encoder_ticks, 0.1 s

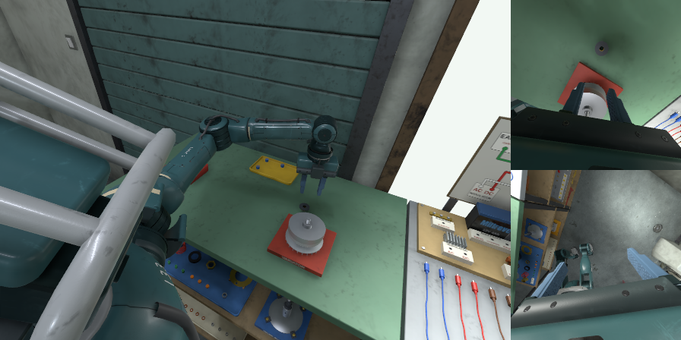R joints -15 133 38 94 -46 101 -151, 384 -317 322, 0 0 -100, 0 -100 0, 110. L joints 110 59 -99 83 99 -99 94, 497 384 148, 0 0 -100, 94 -33 0, 42. Torso joints 335. Base. Camera 202 -155 633, 17 80 -58, 98 -18 4
1879,3563,2485,3120,1519,3196,332,110,3295,2718,920,2989,3172,923,3120,42,335,0,0,2048

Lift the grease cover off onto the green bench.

1879,3563,2485,3120,1519,3196,332,110,3290,2712,940,3081,3190,925,3188,42,335,0,0,2048
